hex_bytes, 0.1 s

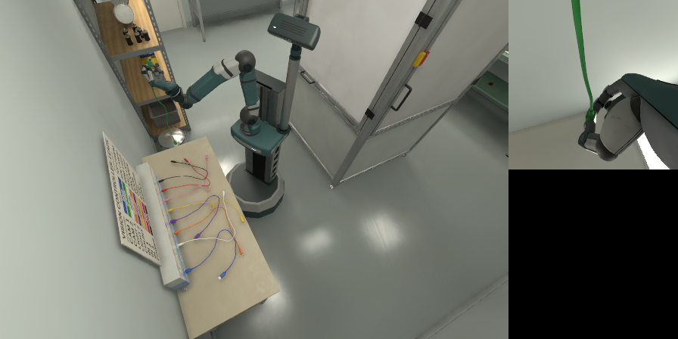R -455 604 940, -27 -83 50, -40 -37 -84, 4, tips 18 33 106, 19 59 108, 6 45 63. Base. Camera 1283, 1 84 54, 100 -1 0

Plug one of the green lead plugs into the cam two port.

800800800800800800FFF800800800800800800800800800800800800
